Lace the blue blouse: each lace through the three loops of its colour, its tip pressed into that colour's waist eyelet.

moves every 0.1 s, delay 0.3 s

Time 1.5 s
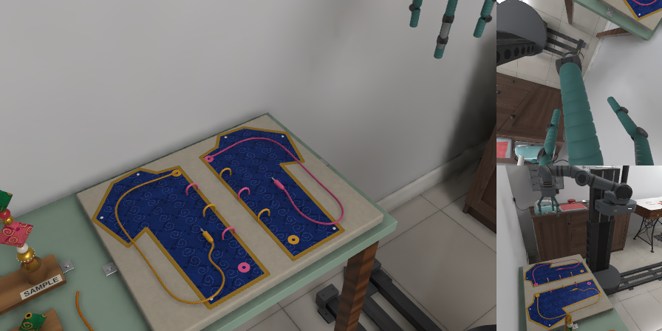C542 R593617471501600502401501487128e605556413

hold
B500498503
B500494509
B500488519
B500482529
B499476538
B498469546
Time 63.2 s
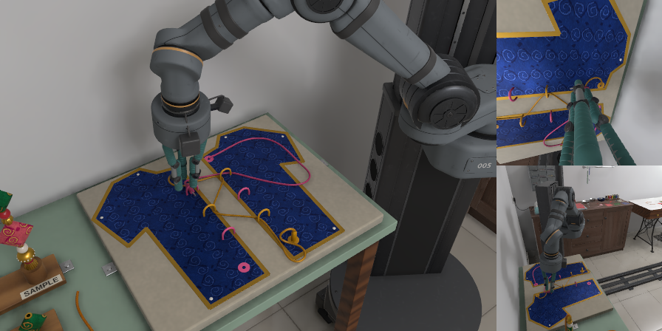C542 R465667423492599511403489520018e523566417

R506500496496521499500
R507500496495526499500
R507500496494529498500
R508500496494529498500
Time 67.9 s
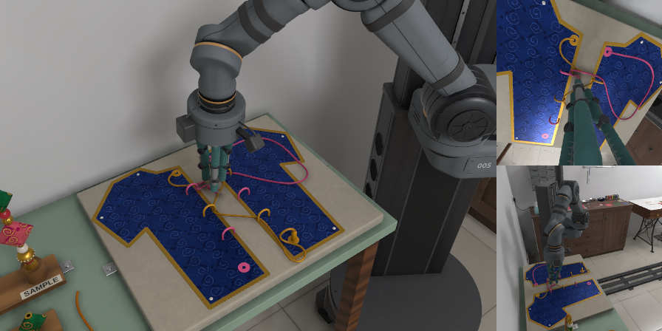C542 R479666424489599510504490599022e536561414

R499499501500504501500
hold
hold
hold
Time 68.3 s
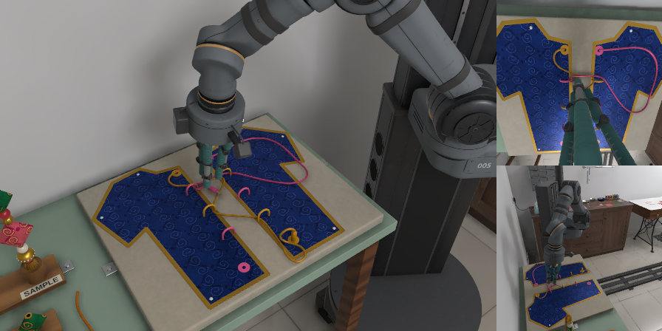C542 R477666425486598513524491597021e537562413

R498503502500496500500
R495507504500494500500
R495513504500495500500
R497517502500496500500
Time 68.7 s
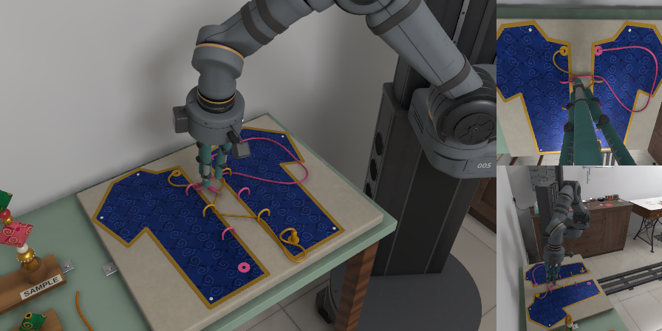C542 R477666426486598513524491597022e536562413

R500515501
R500508500500500501486
R500503500
hold
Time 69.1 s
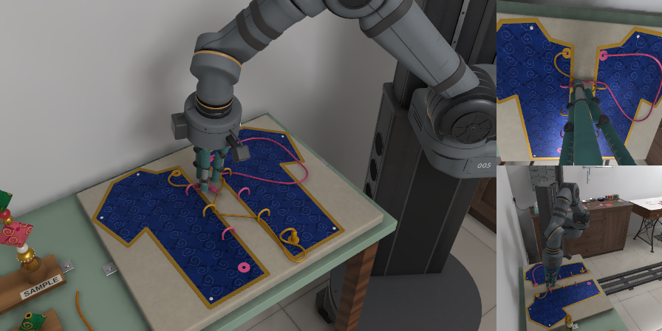C542 R475672427486598512516490598022e533565415

hold
hold
hold
R501500500500499500495
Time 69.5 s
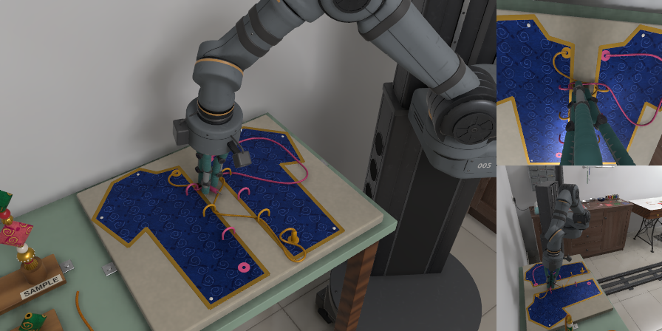C542 R475673427485598512517491598013e533565415

R503498500500497500500
R507496499500494500500
R514496499500494500500
R520498498
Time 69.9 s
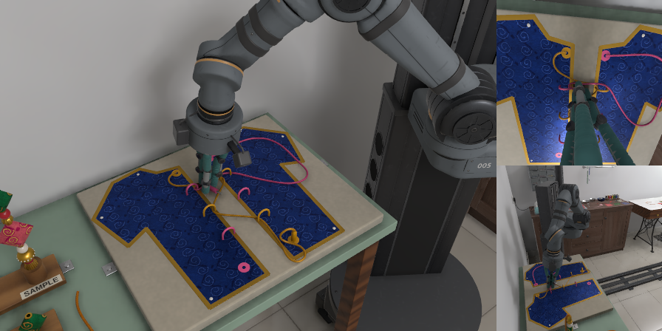C542 R476673427485598512516491598012e534565415

R522501498500506499500
R521502498500515499500
R519503498500522499500
R516502498501524499500
